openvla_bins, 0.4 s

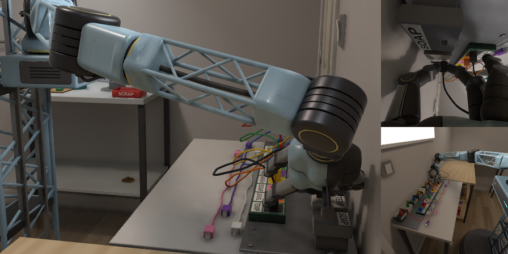R 239 111 900, 19 46 87, -97 -1 22, 11, tips 0 -21 175, 30 95 176, 0 14 177, -30 95 177. Base. Camera 394, 0 -97 -22

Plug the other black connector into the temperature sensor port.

128 128 128 128 128 128 32 128 111 134 128 151 113 128 156 139 128 148 116 128 128 128
